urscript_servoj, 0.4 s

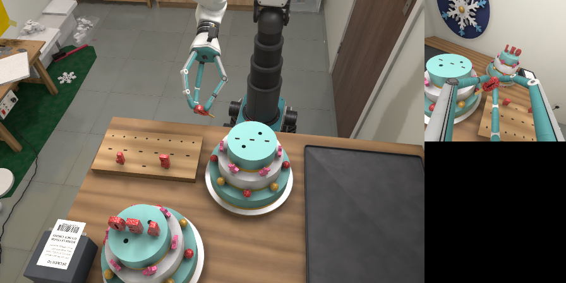R joints 114 42 -122 134 -162 72 28, 614 -108 1047, 92 12 -38, 6 -98 -17, 26, tips 0 -22 199, 15 9 199, -17 10 199. Torso joints 367. Base. Camera 1144 103 1638, -58 -19 -79, -27 96 -4
servoj([1.9913, 0.7358, -2.1240, 2.3362, -2.8234, 1.2616, 0.4942])
rq_move(217)
set_thumb([0.000, -0.022, 0.199])
set_index([0.015, 0.009, 0.199])
set_middle([-0.017, 0.010, 0.199])
set_torso([0.367])
set_base([0.000, 0.000, 0.0000])

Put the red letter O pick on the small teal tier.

servoj([2.2456, 0.3042, -2.4653, 2.3251, -2.8517, 1.3378, 0.7985])
rq_move(239)
set_thumb([0.000, -0.017, 0.198])
set_index([0.013, 0.007, 0.198])
set_middle([-0.013, 0.005, 0.198])
set_base([0.000, 0.000, -0.0002])
